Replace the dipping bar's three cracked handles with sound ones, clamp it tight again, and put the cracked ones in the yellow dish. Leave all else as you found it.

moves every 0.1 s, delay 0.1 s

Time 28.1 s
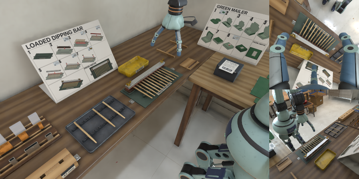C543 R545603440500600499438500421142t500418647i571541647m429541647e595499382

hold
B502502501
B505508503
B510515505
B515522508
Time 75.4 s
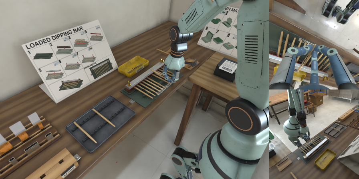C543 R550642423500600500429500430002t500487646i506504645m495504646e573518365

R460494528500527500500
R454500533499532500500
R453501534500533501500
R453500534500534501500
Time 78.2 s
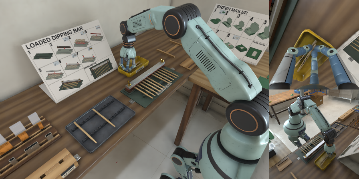C543 R494657464496600494419500559003t500486646i506504646m494505646e543560403

Rm498501500
hold
hold
Rt500499500
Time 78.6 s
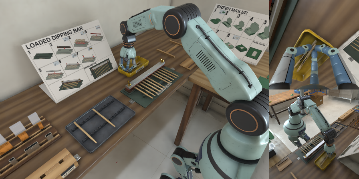C543 R494657464496600495419500559008t500484646i509505646m492506646e543560403

hold
hold
R500494500
R500486500
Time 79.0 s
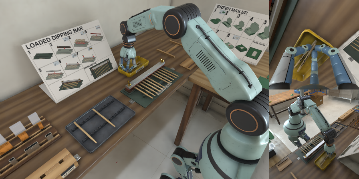C543 R494657464496600495419500559009t500483646i509505646m492506646e543560403

R500477500t500502500i503502500m496502500
R500473497500499500500i503502501m495502500
R497473489500495500500i503502501
R495477478500490500500t500500501i503502501m497501500
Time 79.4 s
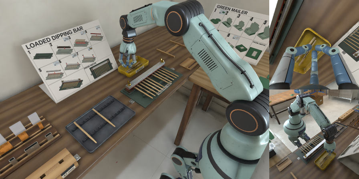C543 R494648464496600495419499559011t500484646i511506646m490507646e544556401

R491486464501483500500t500499500
R488495451502477500500t500499500m498500500
R486499445502474500500
R486500443501473500500
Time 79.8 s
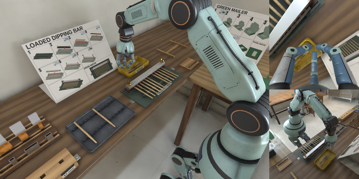C543 R490642449497600496407498537015t500484647i514508647m487508646e545545391

R486500443501473500500
R486500444501473500500t500499500i501501500m499501500
R486500443501473500500
R486500444501474500500t500499500
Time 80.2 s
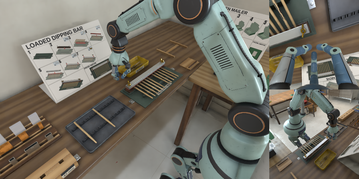C543 R483642424498600498400498496017t500483646i514508647m486508646e544536378

R486500443501474500500i501500500
R487500444500474499500t500499500i501500500
R486500443500473499500
R486500444501474499500
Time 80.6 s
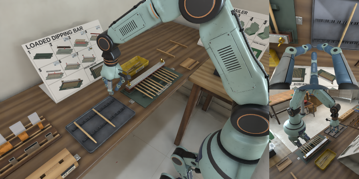C543 R477642399499600499410499457019t500482646i515509647m485509646e544532367

R487502450501477500500
R490505458500480500500
R494510475499488500500
R497513490499495500500
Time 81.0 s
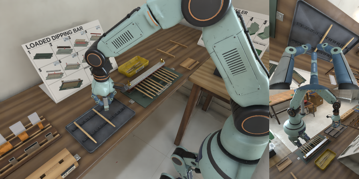C543 R471643377500600501431500428019t500482646i515509647m485509646e541531359

hold
R500502500
hold
hold
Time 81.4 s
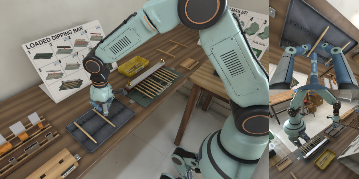C543 R471646374500600500434500425019t500482646i515509647m485509646e539532359

hold
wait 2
R496505499
R492510498500501500500
R490514498
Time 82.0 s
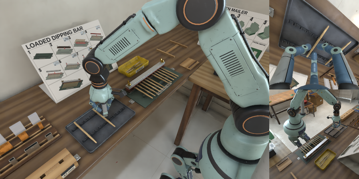C543 R469648374500600500434500425019t500482646i515509647m485509646e539533359

R492515498500501500500
R495513498
R498511499
R499510500
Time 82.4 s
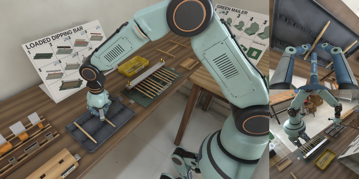C543 R466654373500600500433500426019t500482646i515509647m485509646e534537360

R500509500
R500505500
hold
R500500500
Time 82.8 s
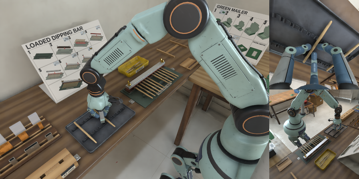C543 R466657373500600500433500426019t500482646i515509647m485509646e532538360

Rt500505500i495497500m504498500
hold
Rt500505500
Rt500500499m504497500
Rt500500499i500500499m504497500
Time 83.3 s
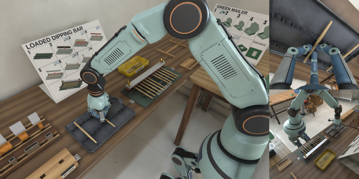C543 R466657373500600500433500426012t500486647i512507647m488508647e532538360

Rm504497500
Ri498499499m501499499
Rt500505498i494496497m504497497
Rt500508497i491494496m507495495
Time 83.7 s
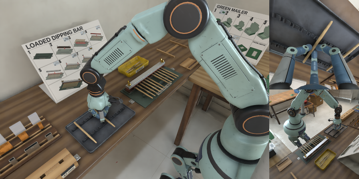C543 R466657373500600500433500426010t500484646i511507646m491506647e532538360

Rt500507497m506495496
Rt500507497i496496498m504496497
R500496500i498496498m503496498
R500490500t500506497i496496497m505496497
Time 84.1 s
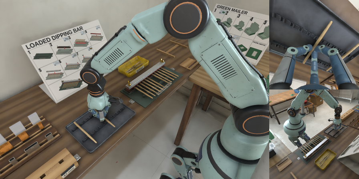C543 R466656373500600500433500426004t500486646i507505645m493505645e532538360

R501483500t500505498i495496497
R501477500
R502473502
R505474504t500505498
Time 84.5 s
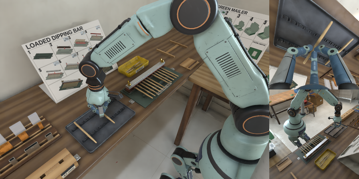C543 R467648373500600500433500426003t500487646i506504644m494504645e536535359

R512478510
R522483519499500499500
R532490528499500498500
R540496534499500498500
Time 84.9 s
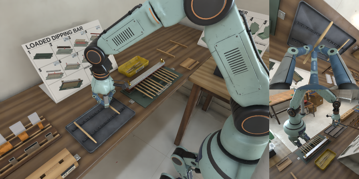C543 R474639380500600499433499426002t500487646i506504644m494504645e543530360

R545499538499501498500
R546500539499501498500
R545500538499500498500
R545500538499500497500
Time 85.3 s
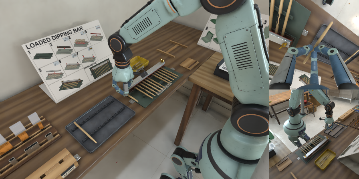C543 R494639396502600497432499426002t500487646i506504644m494504645e553525363

R545500538499500497500
R546500539
R545500538499500498500
R545500539499500497500
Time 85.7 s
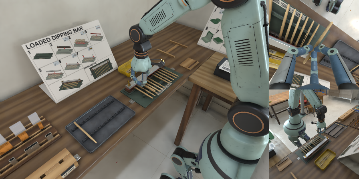C543 R514638412504600495432499426002t500487646i506504644m494504645e560522367

R545502538499501497500
R544503537
R537509532500500498500
R525519522
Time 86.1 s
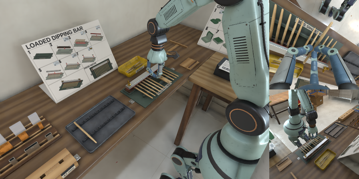C543 R534639428506600492432499427002t500487646i506504644m494504645e564523373

R513524512500500498500
R506521505
R501513502
hold
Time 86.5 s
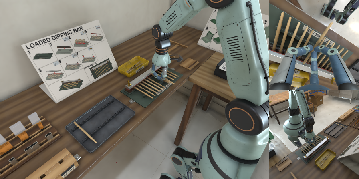C543 R539648433508599492432499427002t500487646i506504644m494504645e563527380

hold
R500500500
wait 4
R499503502
R498506503500499499500
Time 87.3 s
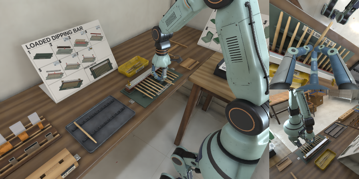C543 R539649433508599492432500427002t500487646i506504644m494504645e563527381

R497507503
R497507503
R498506503499500500500
R499504502
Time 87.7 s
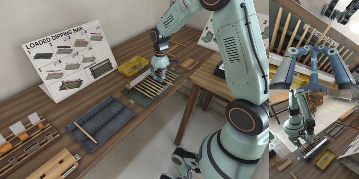C543 R538652434509599492432500426002t500487646i506504644m494504645e561529383

hold
Rt500504498i496498498m504498498
R500500500t500501499i499499499m501499499
Rt500499500i501500500m499500500
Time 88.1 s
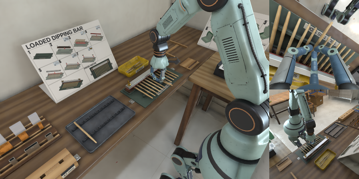C543 R538653435509599491432500426003t500487646i506504645m494504645e561530384

Rt500497500i503501500m497502500
Rt500497500
Ri502501500m498501500
hold
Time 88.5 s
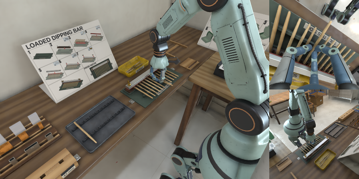C543 R538653435509599491432500426008t500484646i509505645m491506645e560530384

R500499500
R500497500t500496500i504503500m496502500
R500496500t500495501i506503501m494503501
R500497500t500497501i506503502
